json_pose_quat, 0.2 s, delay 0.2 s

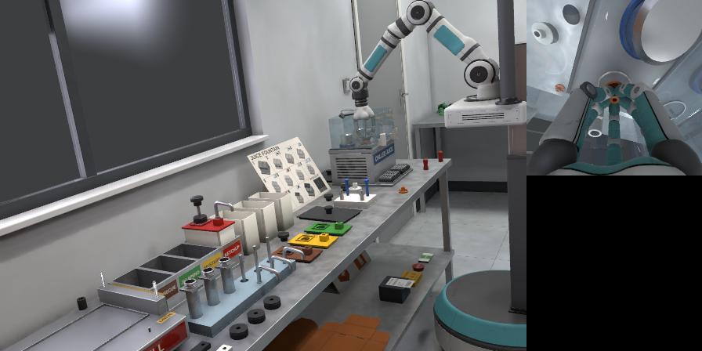R 586 -8 225, -3 -4 -100, -46 -89 4, 10, tips 0 -13 146, 13 -5 146, 8 11 146, -8 10 146, -12 -4 146. Base. Camera -328 2183 616, 56 -80 -21, -83 -54 -14
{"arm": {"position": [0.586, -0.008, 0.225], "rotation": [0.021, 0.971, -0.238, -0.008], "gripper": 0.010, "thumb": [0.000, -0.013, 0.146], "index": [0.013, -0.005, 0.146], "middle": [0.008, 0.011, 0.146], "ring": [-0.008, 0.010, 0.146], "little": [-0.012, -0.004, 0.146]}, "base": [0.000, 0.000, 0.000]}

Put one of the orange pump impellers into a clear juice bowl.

{"arm": {"position": [0.586, -0.008, 0.208], "rotation": [0.022, 0.971, -0.238, -0.006], "gripper": 0.000, "thumb": [0.000, -0.001, 0.139], "index": [-0.004, 0.002, 0.135], "middle": [-0.001, -0.002, 0.136], "ring": [0.004, -0.001, 0.136], "little": [0.003, -0.002, 0.137]}}
